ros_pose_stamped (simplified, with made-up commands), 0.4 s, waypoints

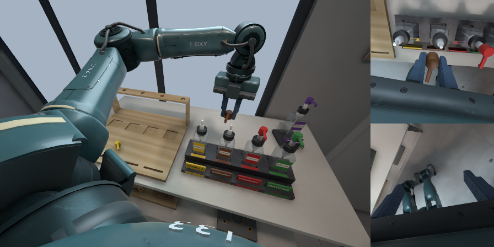R 339 -351 1151, 0 0 -100, -34 -94 0, 110. L 467 180 1065, -1 0 -100, 25 -97 0, 23. Base. Head 39 40. Camera 95 54 1337, 59 48 -65, 64 -77 0
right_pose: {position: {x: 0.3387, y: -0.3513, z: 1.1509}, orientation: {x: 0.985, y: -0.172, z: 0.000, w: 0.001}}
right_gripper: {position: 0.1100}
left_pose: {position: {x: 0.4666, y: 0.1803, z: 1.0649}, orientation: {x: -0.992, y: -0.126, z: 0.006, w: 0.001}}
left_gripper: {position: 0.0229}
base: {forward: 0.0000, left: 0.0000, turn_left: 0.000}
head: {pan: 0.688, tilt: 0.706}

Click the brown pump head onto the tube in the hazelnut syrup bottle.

left_pose: {position: {x: 0.4806, y: 0.1658, z: 1.0419}, orientation: {x: -0.979, y: -0.204, z: 0.000, w: -0.001}}
left_gripper: {position: 0.0001}
